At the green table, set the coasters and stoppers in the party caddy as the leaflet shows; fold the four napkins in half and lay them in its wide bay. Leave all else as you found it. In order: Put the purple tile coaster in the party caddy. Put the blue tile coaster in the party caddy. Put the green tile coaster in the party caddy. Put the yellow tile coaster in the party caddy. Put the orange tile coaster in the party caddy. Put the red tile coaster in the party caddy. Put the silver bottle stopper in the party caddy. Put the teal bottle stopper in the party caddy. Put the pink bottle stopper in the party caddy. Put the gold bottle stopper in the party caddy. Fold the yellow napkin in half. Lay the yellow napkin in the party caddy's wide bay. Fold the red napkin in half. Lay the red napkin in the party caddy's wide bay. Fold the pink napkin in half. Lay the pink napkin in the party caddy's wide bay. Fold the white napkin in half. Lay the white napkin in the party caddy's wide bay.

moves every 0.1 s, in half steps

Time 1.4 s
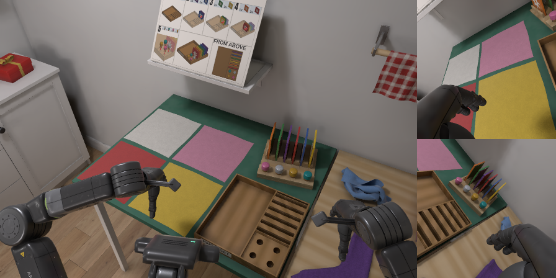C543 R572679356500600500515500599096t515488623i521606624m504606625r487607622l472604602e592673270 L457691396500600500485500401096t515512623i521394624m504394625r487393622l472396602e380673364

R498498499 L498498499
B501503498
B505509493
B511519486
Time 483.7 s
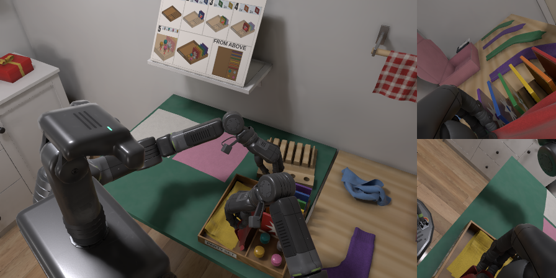C543 R516712385509600496412510547000t516542622i521556625m504558625r488552622l473555609e550692310 L545710431521597489414524546000t517456622i522442626m504444625r488449622l473446609e441688438

R496508500499500497500 L492506503
R496508498 L492506503
R498508499 L492504503
R498508499 L492506503
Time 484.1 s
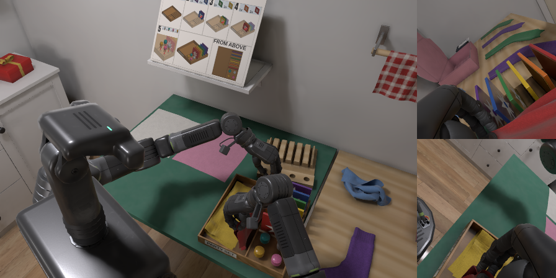C543 R515714385510599495412511547000t516542622i521556625m504558625r488552622l473555609e550693311 L543712432521597489414524546000t517456622i522442626m504444625r488449622l473446609e440689438

R498508499 L492506503
R498508499 L490506502
R498508499498500499500 L490504502
R498508499 L490504502
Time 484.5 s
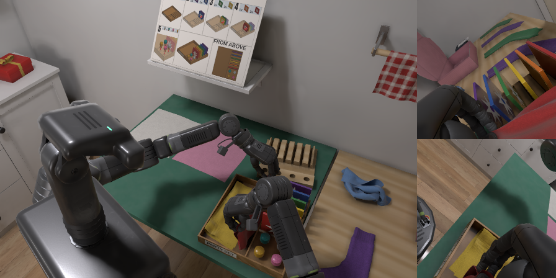C543 R515716385510599495413511547000t516542622i521556625m504558625r488552622l473555609e550694310 L542714433521597489414524546000t517456622i522442626m504444625r488449622l473446609e438690438

R497508501 L492506503
R498506499501500498500 L492506503
R498504499 L495504502
R498502499 L496500500
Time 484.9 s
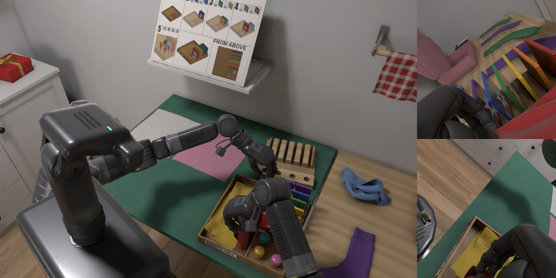C543 R515718385511599494413512547000t516542622i521556625m504558625r488552622l473555609e549694310 L541715434521597489414524546000t517456622i522442626m504444625r488449622l473446609e437691438

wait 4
L498498499
hold
R496500498 L496500500
R494502499 L493504501
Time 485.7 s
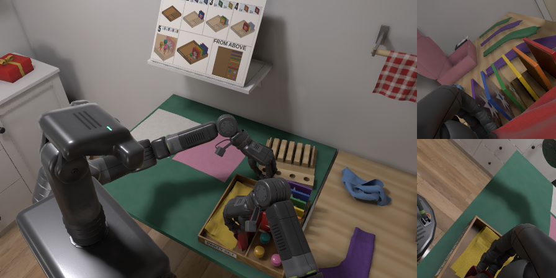C543 R515718385511599494413512547000t516542622i521556625m504558625r488552622l473555609e549695310 L540715434521597489414524546000t517456622i522442626m504444625r488449622l473446609e437691438

R490506502 L490508502
R489508504499500497500 L489508504
R489508504 L489508506499500497500
R489508504 L489510506
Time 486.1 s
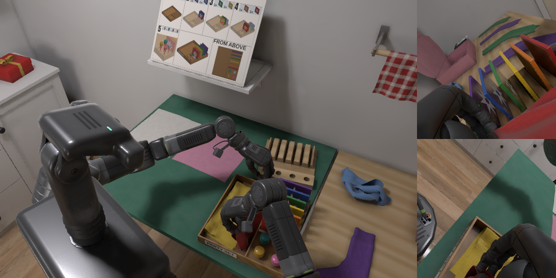C543 R513720386512599494413513547000t516542622i521556625m504558625r488552622l473555609e548695311 L538717435522597488415525546000t517456622i522442626m504444625r488449622l473446609e435692439

R489510504498500499500 L487512505
R489510504 L487510505
R489508504499500497500 L487510505
R487508505 L487510505
